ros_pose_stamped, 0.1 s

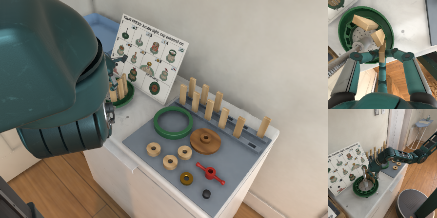R 280 526 132, 12 6 -99, -63 -77 -12, 10, tips 0 -14 151, 12 7 151, -11 6 151. Base. Camera 79 -269 789, 36 61 -71, 87 -50 1
pose: {position: {x: 0.2798, y: 0.5264, z: 0.1321}, orientation: {x: -0.940, y: 0.335, z: -0.045, w: 0.049}}
gripper: {position: 0.0104}
thumb: {thumb_x: 0.0000, thumb_y: -0.0139, thumb_z: 0.1515}
index: {index_x: 0.0125, index_y: 0.0072, index_z: 0.1510}
middle: {middle_x: -0.0106, middle_y: 0.0061, middle_z: 0.1508}
base: {forward: 0.0000, left: 0.0000, turn_left: 0.000}

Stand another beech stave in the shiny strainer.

pose: {position: {x: 0.2797, y: 0.5265, z: 0.1319}, orientation: {x: -0.940, y: 0.335, z: -0.044, w: 0.048}}
gripper: {position: 0.0120}
thumb: {thumb_x: 0.0000, thumb_y: -0.0147, thumb_z: 0.1513}
index: {index_x: 0.0131, index_y: 0.0070, index_z: 0.1507}
middle: {middle_x: -0.0116, middle_y: 0.0071, middle_z: 0.1508}
